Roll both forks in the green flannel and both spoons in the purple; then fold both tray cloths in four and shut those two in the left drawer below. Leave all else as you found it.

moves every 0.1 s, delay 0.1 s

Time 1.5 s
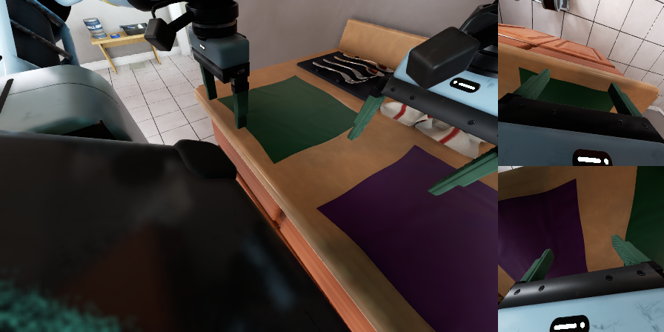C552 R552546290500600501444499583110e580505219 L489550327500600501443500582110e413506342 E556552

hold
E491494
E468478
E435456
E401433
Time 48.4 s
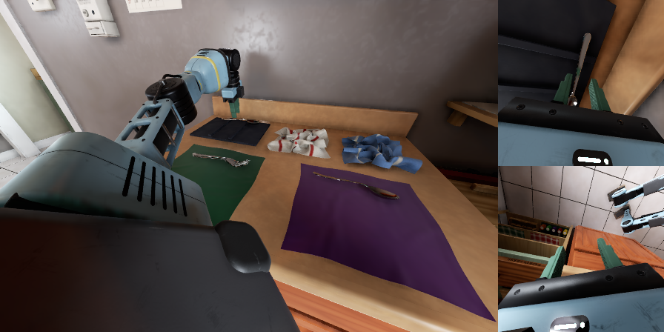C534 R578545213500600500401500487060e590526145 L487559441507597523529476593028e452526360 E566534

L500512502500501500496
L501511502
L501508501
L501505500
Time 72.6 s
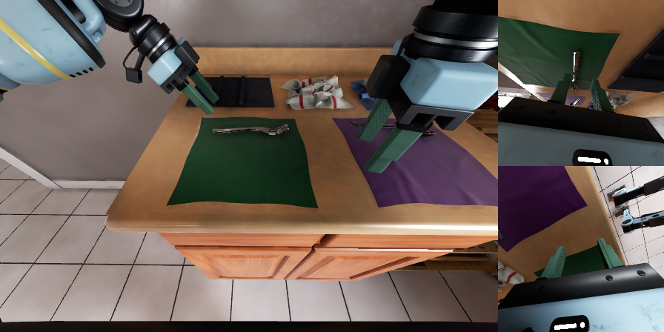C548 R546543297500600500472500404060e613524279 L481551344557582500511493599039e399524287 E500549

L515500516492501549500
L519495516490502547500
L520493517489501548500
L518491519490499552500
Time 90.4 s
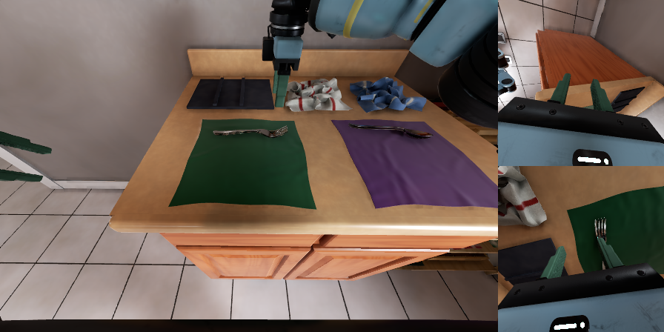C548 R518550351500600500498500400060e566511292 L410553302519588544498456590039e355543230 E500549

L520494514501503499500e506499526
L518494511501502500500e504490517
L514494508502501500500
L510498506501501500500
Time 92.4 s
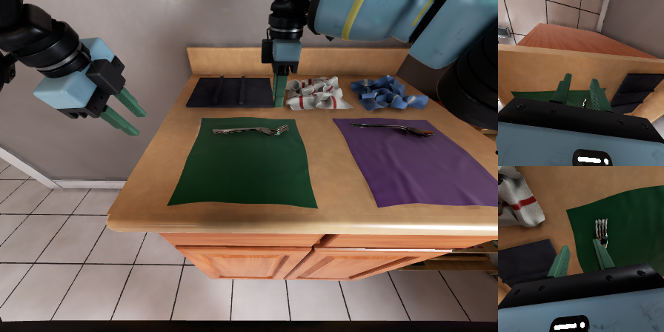C548 R518552351500600500498500400040e566512292 L445551327511595528503472596033e384531277 E500549

R500504500e500503501 L529501521494498504500e534480522
R499503501 L530500522494499504500e537481521
R499503500500500500496 L530501522495499504497e538485519
R499505500 L529504521495499504500e540489518
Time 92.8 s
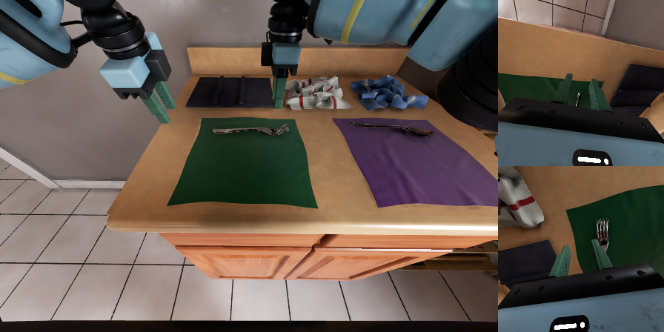C548 R518553351500600500498500400036e566512292 L458551337504598519503481598030e400523287 E500549

R500507500500500500496 L528506521494499504500e541493516
R500508500 L528509520494500502500
R500511500500500500497 L527513519493500500500
R499513500 L524515518493500500500
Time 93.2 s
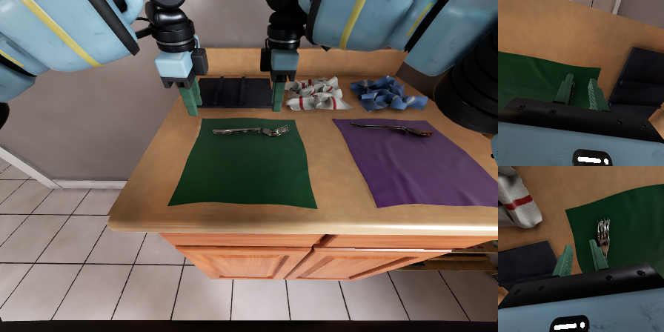C548 R517556351500600500498500400029e567514293 L470555346500600510502490600030e418522293 E500549

R499512501 L522515516493500500500
R500509500 L518512513495500500500
R500507500 L513509510497500500500
R500504500 L506505505
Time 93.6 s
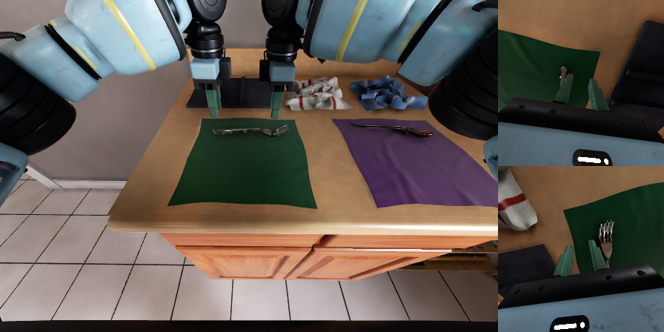C548 R517561351500600500498500400029e568516294 L479561352500600500502500600030e432524296 E500549

hold
hold
L500500500
hold
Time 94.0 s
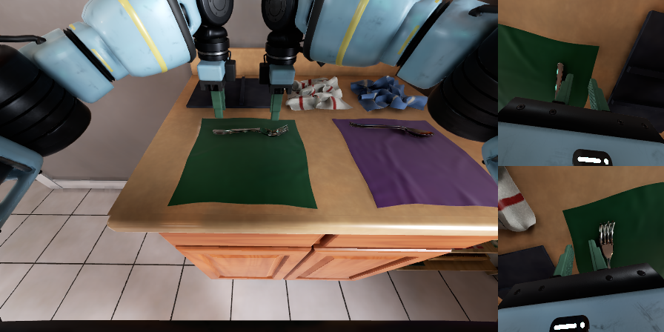C548 R517561351500600500498500400029e568516294 L480562353500600500503501600030e433524296 E500549

hold
hold
L501500501
hold
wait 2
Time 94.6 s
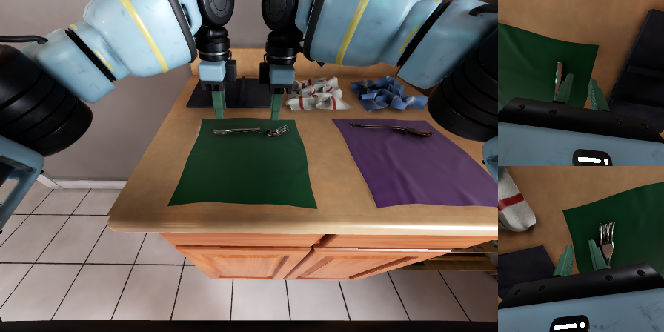C548 R517561351500600500498500400029e568516294 L480562353500600500502500600030e433524296 E500549

R500503499 L499502500
R500505499 L499505500
R500508499 L500508500
R500509499 L500508501
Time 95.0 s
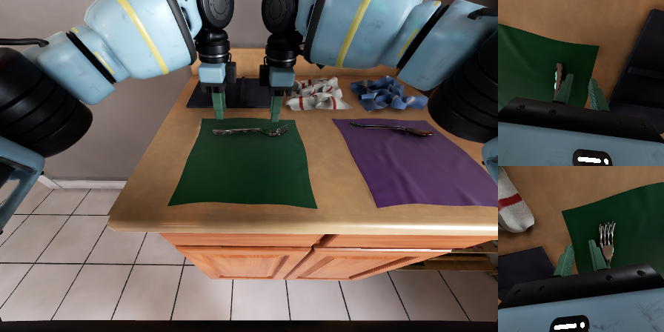C548 R517563351500600500498500400029e569517294 L480563353500600500503500600030e432525296 E500549

R500508499 L500507501
R500506499 L500506501
R500504499 L500504500
hold
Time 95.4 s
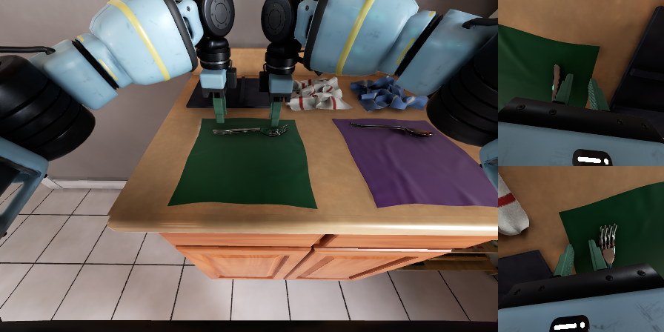C548 R517566351500600500498500400029e570518294 L480566354500600500502500600030e432526296 E500549

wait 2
R500501500 L500501500
R500502500 L500502500
R500503500 L500503500
R500503501 L500503500
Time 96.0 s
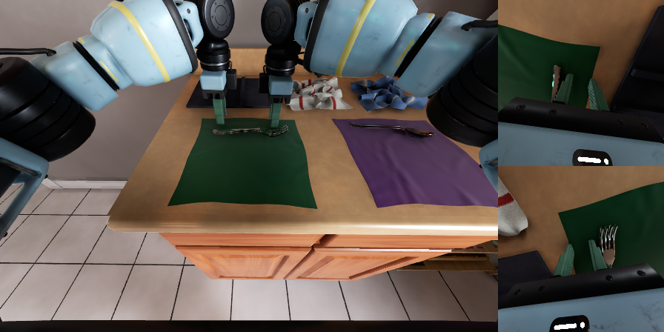C548 R517567351500600500498500400029e570519294 L480567353500600500502500600030e432527296 E500549

R500503501 L500503500
R500504500 L500503500
R500504500500500500497 L500504500
L500504500
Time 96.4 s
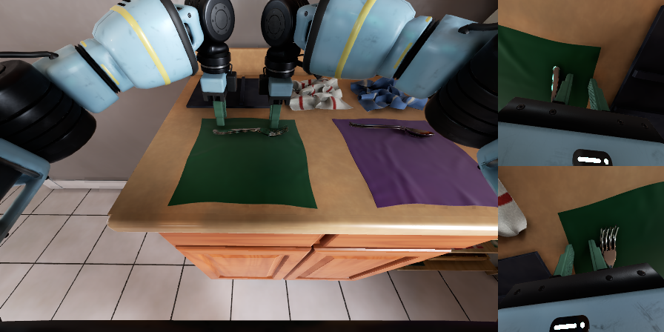C548 R517567351500600500498500400029e570519295 L480568353500600500502500600030e431528297 E500549

L500503501
hold
hold
hold
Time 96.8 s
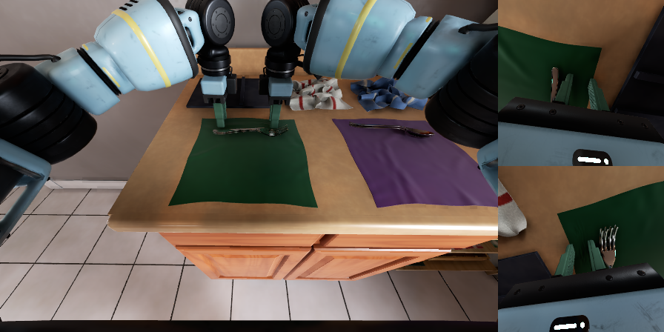C548 R517567351500600500498500400026e570519295 L480569354500600500502500600030e431528297 E500549

hold
R500504500500500500503
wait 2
R500504500499500500497
hold
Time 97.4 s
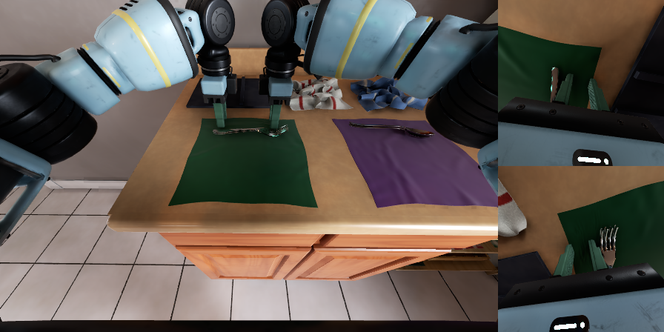C548 R517567351500600500498500400026e570519295 L480569354500600500502500600030e431528297 E500549

hold
L500501500
L500503500
L500504501
R500504500500500500503 L500504501500500499497
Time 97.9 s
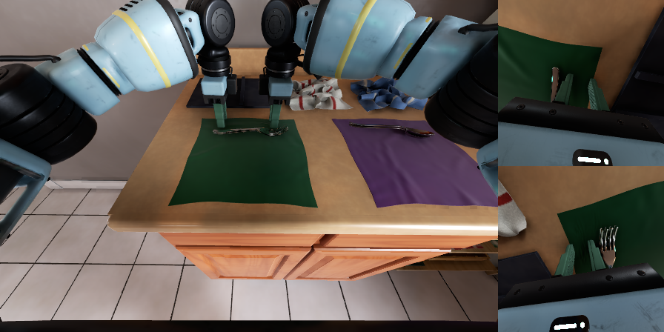C548 R517567351500600500498500400026e570519295 L480569353500600500503500600030e431528297 E500549

L500505501
hold
R501504500499500500497
L500504500
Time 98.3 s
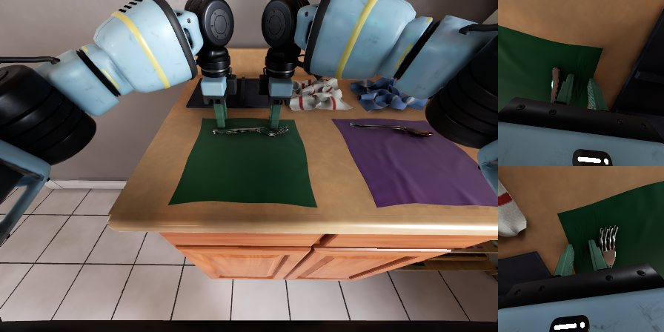C548 R517567351500600500498500400028e570519295 L480569354501600500503500600027e431529297 E500549

hold
hold
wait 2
R500504500500500499496 L500504500499500501497
hold
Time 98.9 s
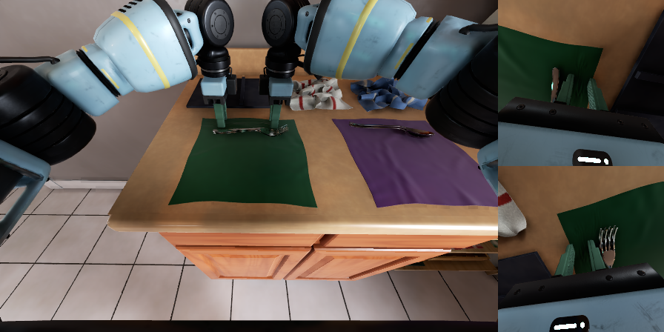C548 R517567351500600500498500400022e570519295 L480569353501600500502500600025e431529297 E500549

R500504499500500500496 L500504499500500500495
R500504498 L500504498
R501504498499500500496 L499504498499500500496
R501504498 L499504498
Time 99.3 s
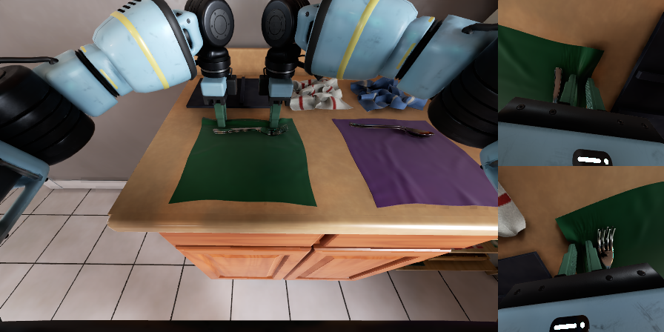C548 R517567350500600500498500400014e571519295 L480569353501600500503500600016e430529297 E500549

R500504499500500500497 L499504498499500501496
R500504498
R500504498499500500497 L500505498500500500497
R500504498 L500504498
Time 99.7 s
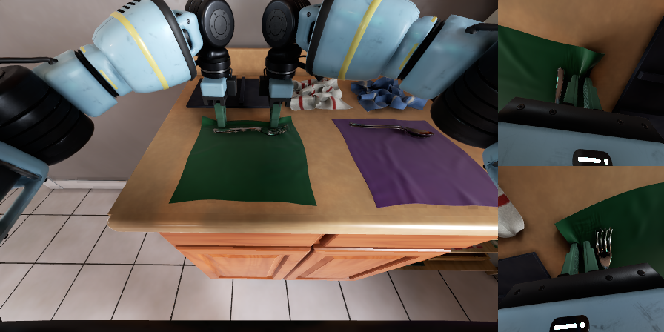C548 R517567349500600500498500400007e572519294 L480569352501600500503500600009e429529297 E500549

R500504498499500500497 L499504498499500500497
L499504498
R501504498 L499504498499500501495
R501504498500500499500 L499504498
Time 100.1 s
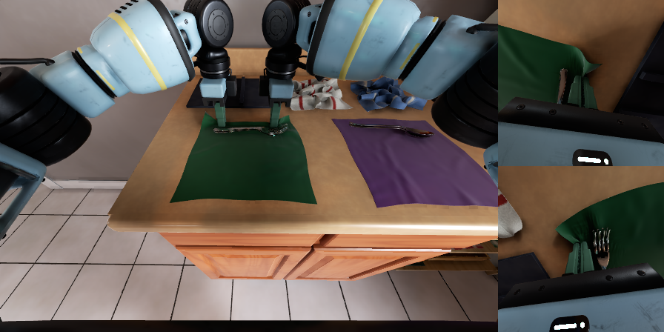C548 R517567349499600500498500400002e572519294 L480569351501600500503500600002e429529297 E500549

R501503498 L500504498
hold
R501504499
hold
hold
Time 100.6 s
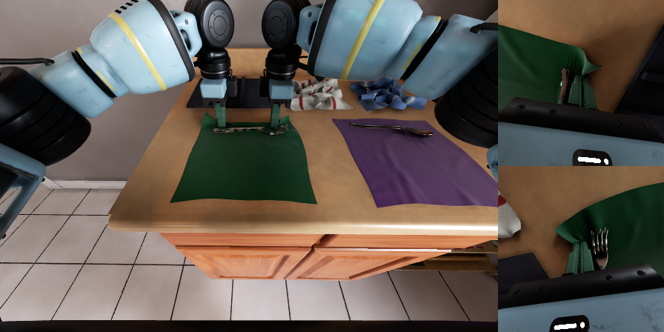C548 R517567348500600501498501400002e573519294 L480569351501600500503500600002e429529297 E500549

hold
R501502499500500500500 L499502499501500500500
R501499499502500500500 L499500499502500500500
R501495498504500500500 L499496499505499501500
R500492498506500500500 L499493498507499501500
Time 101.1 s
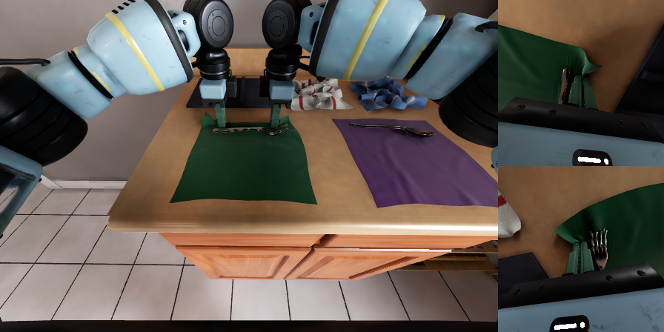C548 R517566348500600504498504400002e575518293 L480568350500600504502496600002e427529296 E500549

R500491497509500499500 L498492497509500501500
R500492497511500499500 L498493496511500500500
R500493497511500500500 L499494496512500499500
R501495496511500500500 L500494496511500499500
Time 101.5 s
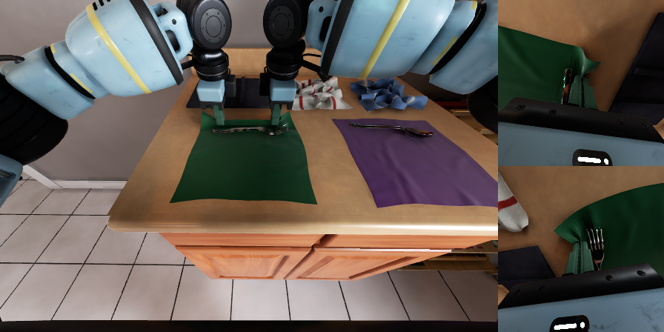C548 R517563346500598519498519402002e580515292 L480565349500598519502481598002e420528295 E500549

R501495496511500500500 L500495496511500500500
R501495495511500500500 L500496496512500500500
R500496495512500499500e510491494 L499497495512500500500
R500497495512500499500e509491494 L499497495511500500500
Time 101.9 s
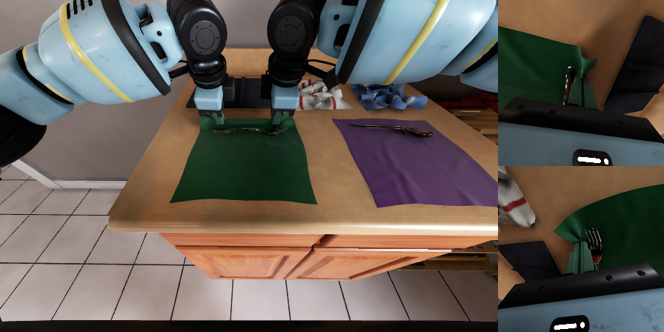C548 R517561344501593536498536407002e586511289 L480563347501593536502464593002e414528293 E500549

R500498494511500500500e509492494 L499497494511500500500
R500498493511500500500 L499499494511500500500
R500498493511500500500 L499499494511500500500
R501498494510500499500 L499499494510500499500e490499496
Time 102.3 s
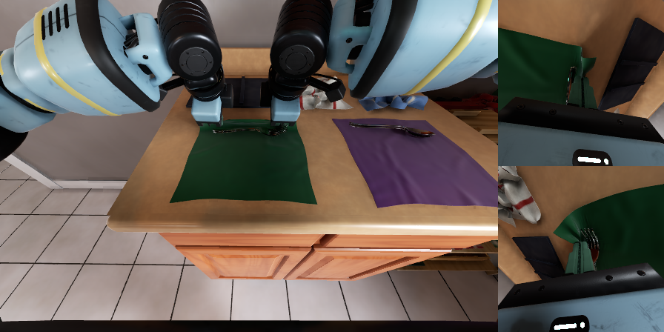C548 R517560342500586551498551414002e589508287 L480562344501586551502449586002e409528292 E500549

R501499495507500499500 L500499495508500499500e494497497
R500500496505500500500 L499500497505500500500
hold
L499501499
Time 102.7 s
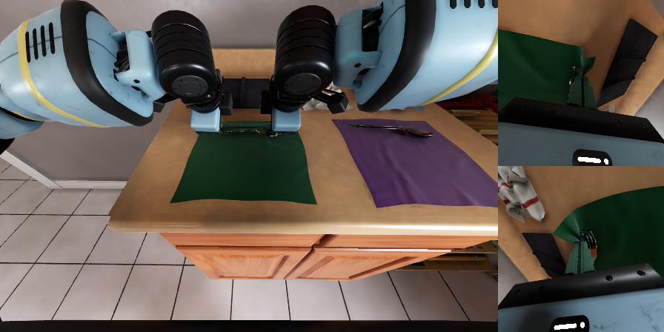C548 R517560340500581558498558419002e591508286 L480562343501581558502442581002e407527291 E500549

hold
hold
hold
R500500498501501499500 L500500498501499500500
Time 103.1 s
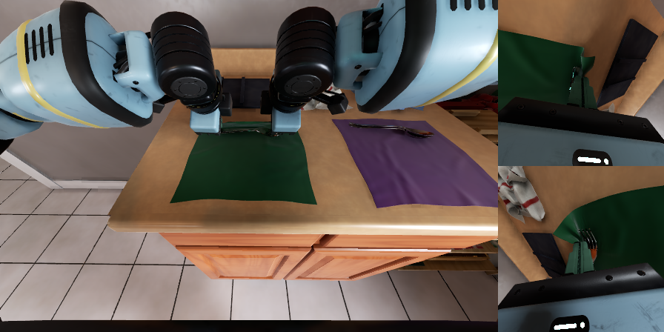C548 R517560340500581558498558419002e591508286 L480562342501581558502442581002e406527291 E500549

R500500496502501499500 L500500496503499500500
R500500493504500500500 L500500494504500501500
R500500492505500500500 L500499493506500500500
R500500491506500499500 L500500492507500500500
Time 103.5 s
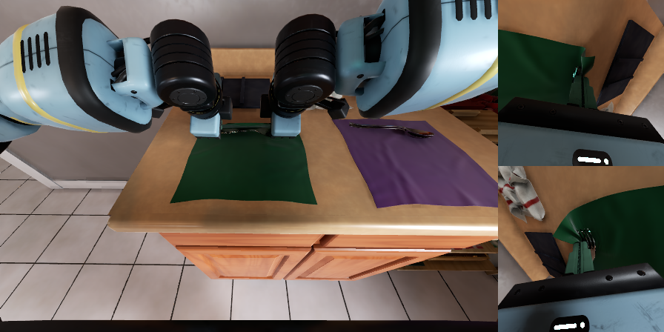C548 R517560338501578562498562422002e591507286 L480562340501578563501437578002e405528290 E500549

R499501491506501499500 L500501491506500500500
R500502490505501500500 L500502491505500500500
R500504490504500500500 L500504491504500500500
R500505492503500500500 L500505491503500500500
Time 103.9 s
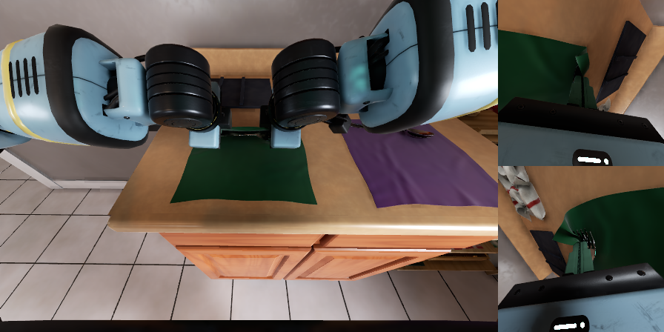C548 R517561333502573568498568427002e591507285 L480563336501573569501431573002e404529290 E500549

R500505493502500499500 L500505492503500500500
R500504494502500499500 L500504494
R500503495 L499503496501500500500
R500502497
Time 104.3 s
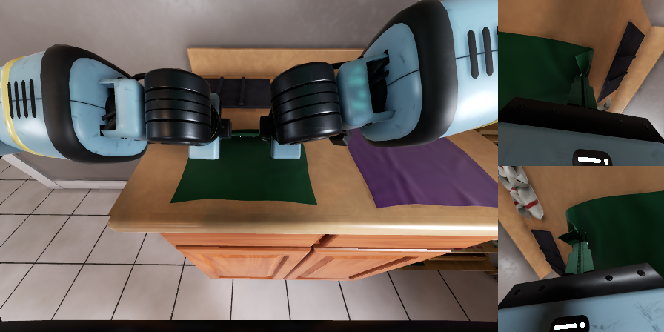C548 R517562331502571570498571429002e591507286 L480564333501571571501429570002e404530290 E500549

hold
L500500500
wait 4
R501500500
hold
hold
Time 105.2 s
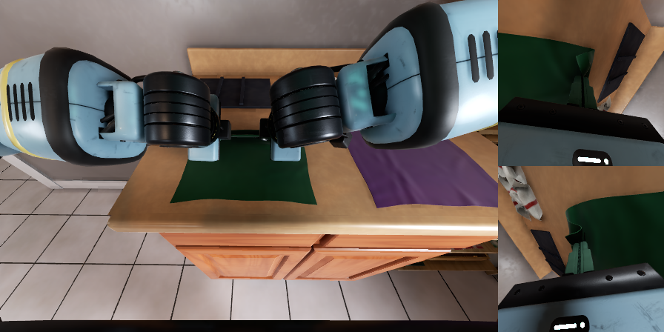C548 R517563330502571570498570429002e591507286 L480564333501570571501429570002e404530290 E500549

hold
R500500499 L500500498
R500499497 L500499496
R500498494 L500498494
R500498493500499501500 L499498493
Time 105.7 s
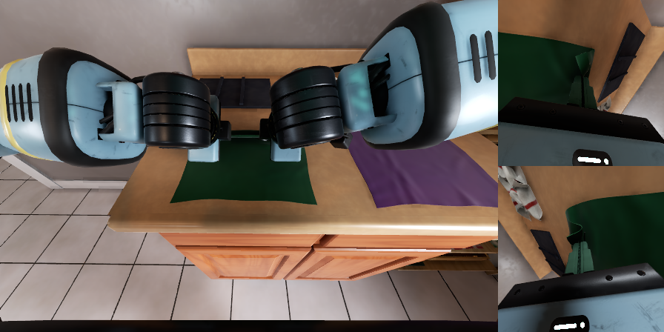C548 R517562330502571570498570429002e591507285 L480564332501570571501429570002e404529290 E500549

R500499492 L499500491
R500500491e499494497 L500501491
R500502491e497495498 L500502491
R500503491e498499500 L499502492
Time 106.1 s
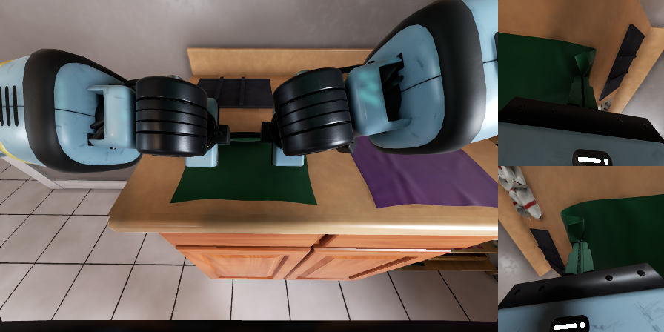C548 R517562326501571571498571429002e591505284 L480564328501570571501429570002e403529290 E500549

R500502493 L499502494
R500502495 L500502495
hold
hold
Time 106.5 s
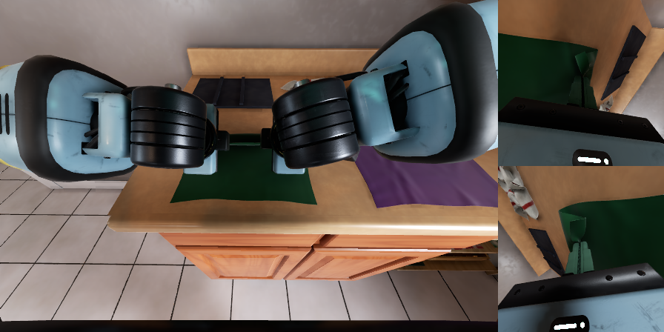C548 R517563323501571570498570429002e591505285 L480565326501570571501429570002e404530290 E500549

R500500500
hold
R500500500501500500516
hold
hold
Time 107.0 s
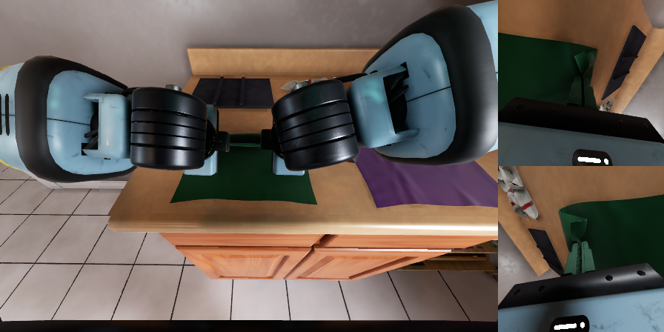C548 R517563323501570571498571430018e591505285 L480565326501571571501429571002e404530290 E500549

hold
hold
hold
R500497496e501506500 Le500504502
R500495493499501499506e501507501
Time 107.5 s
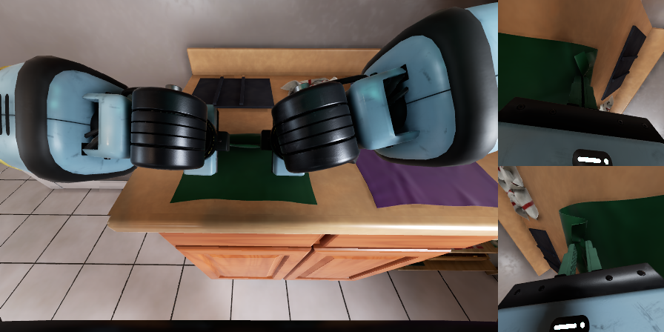C548 R516562322501570571498571430018e591505284 L480564325501571571501429571002e404529290 E500549

R500492491e501504501
R499489492499500500513e501500500
R500491494494500500500e503500499
R500491497489500500508
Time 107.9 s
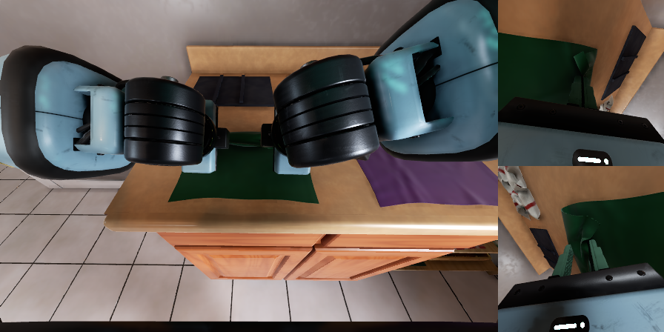C548 R517557319502573568498568427032e592505284 L480563325501571571501429571002e404529290 E500549

R500490499486500500500
R500490501485500500508
R500490503485500501500
R499490504485500501508
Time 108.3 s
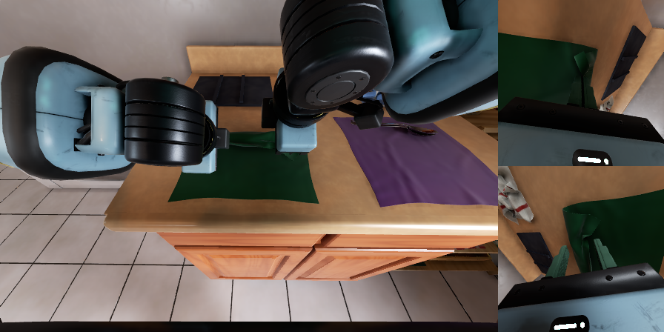C548 R517553319502586550498550414048e593505284 L480563325501571571501429571002e404529290 E500549

R499492504485500501500
R500494504485500500504
R500496505485500500500
R500499506485500500505e490503505
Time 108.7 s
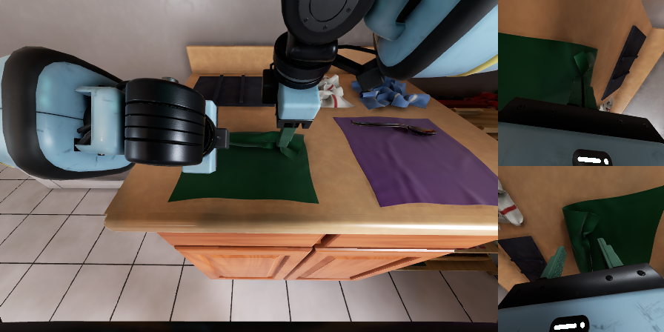C548 R516550321501596529498529404060e590506285 L480563325501571571501429571002e404529290 E500549

R500501507485500500500e490504505
R500502507485500500505e489506506
R500502506485500501500
R499502506486500500504
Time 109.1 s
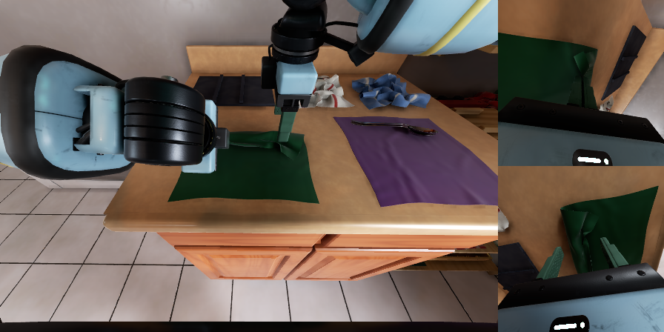C548 R516550323500600506498506400070e585509288 L480563325501571571501429571002e404528290 E500549

R500502507486501500500
R500502507485501500505
R500502506486500500500
R499502505487500500500
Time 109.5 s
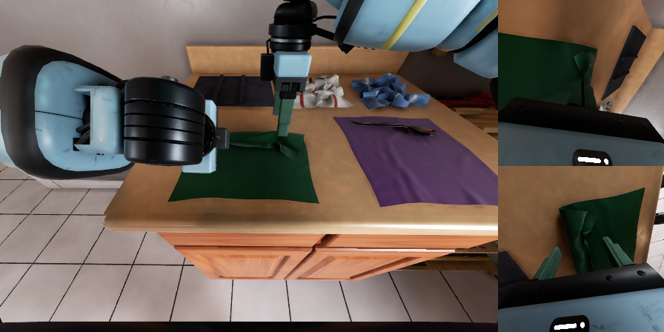C548 R516551326500599484498484401079e578513291 L480563325501571571501429571002e404528290 E500549

R500501504490500500500e487502502
R500501503494500500500e491497500
R500499502
R500500501499500500500
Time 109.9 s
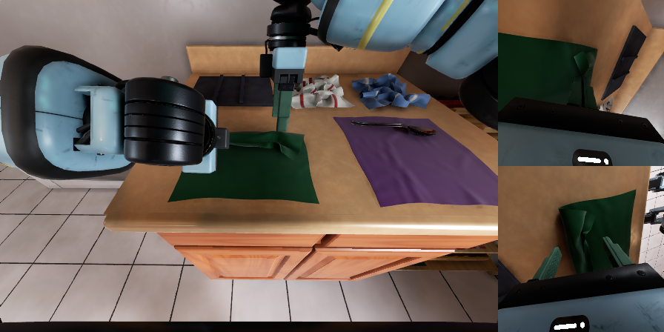C548 R516551328500597474498474403079e573513292 L480563325501571571501429571002e404529290 E500549

hold
hold
L500500500500500500516
hold
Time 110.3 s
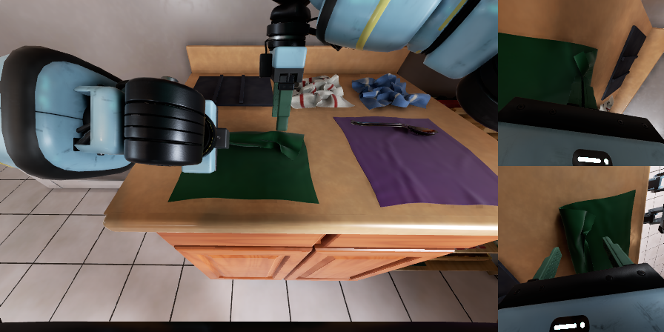C548 R516551328500596473498473404079e573513292 L480563325501571571501429571002e404529290 E500549

hold
hold
hold
hold
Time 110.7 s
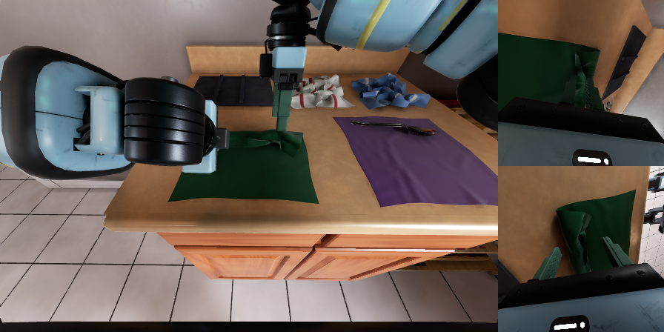C548 R516551328500596473498473404079e573513292 L480563325501571571501429571018e404529290 E500549

Re500504500 L500500499
L500498496
L500495493500501500506
L500491492
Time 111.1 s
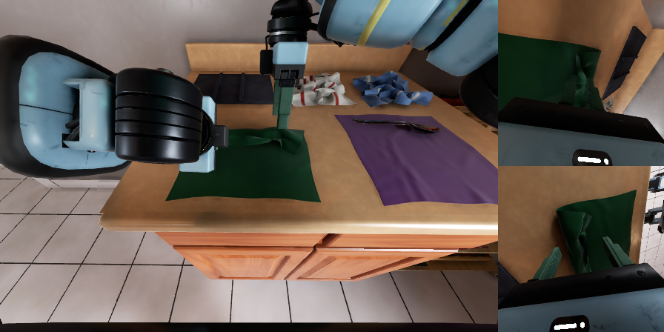C548 R516549327500596473498473404079e573512292 L480560323502571571502429571023e404527289 E500549

L500491491499500501509
L500491494493500501500
L501491497488500500508
L501491499486500500500
